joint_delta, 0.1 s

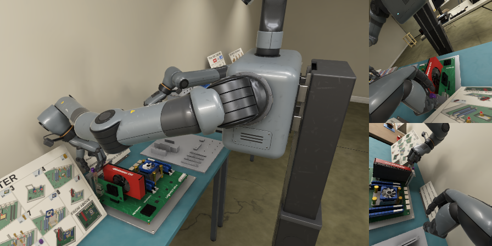R joints 27 71 -39 124 63 -53 12, 534 -186 209, 0 0 -100, 74 67 0, 7, tips 16 30 124, 25 63 125, 6 44 74, -13 40 67. L joints 65 32 -56 52 101 -103 -114, 595 164 152, 0 2 -100, 83 56 1, 16, tips 17 -30 123, 25 -63 124, 6 -64 124, -13 -41 60. Torso joints 777. Base. Camera -33 741 702, 37 -83 -43, -91 -41 0

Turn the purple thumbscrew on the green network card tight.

R498500500499499502499501t500500500i500499500m500500500r500500499 L428597538647536646744503t500501500i500498501m500499500r500501505 T502 B500500500
